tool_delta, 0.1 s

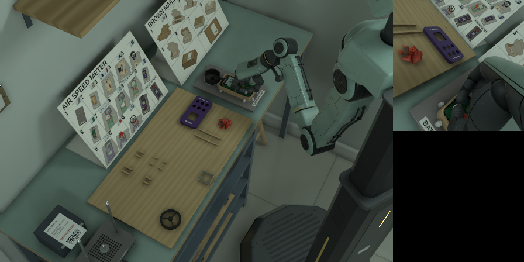R 175 1459 1248, 0 100 0, -99 0 13, 0, tips 22 42 129, 25 67 131, 8 53 80, -13 50 71. Base. Camera 2288, -1 81 59, 100 1 0

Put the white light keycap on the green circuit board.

R500500502500500500501t501504499i501496498m500500500r500499501 B500500500
